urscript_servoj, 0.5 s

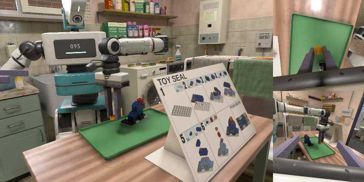R joints 17 48 4 103 -49 80 -60, 424 -192 257, 9 99 -7, 100 -9 0, 128. L joints 92 33 -90 92 -89 90 12, 497 146 90, 1 -1 -100, -73 -68 0, 30. Torso joints 333. Base. Camera 1170 96 358, -95 20 -25, 22 98 -4
servoj([0.3015, 0.8294, 0.0630, 1.7957, -0.8521, 1.4021, -1.0537]) # right
rq_move(0) # right
servoj([1.5986, 0.5761, -1.5728, 1.5978, -1.5531, 1.5716, 0.2023]) # left
rq_move(196) # left
set_torso([0.333])
set_base([0.000, 0.000, 0.0000])

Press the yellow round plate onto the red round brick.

servoj([0.3001, 0.8289, 0.0629, 1.7955, -0.8533, 1.4023, -1.0551]) # right
servoj([1.6738, 0.9432, -1.5489, 2.0096, -1.4691, 1.6412, 0.2257]) # left
rq_move(254) # left
set_torso([0.334])
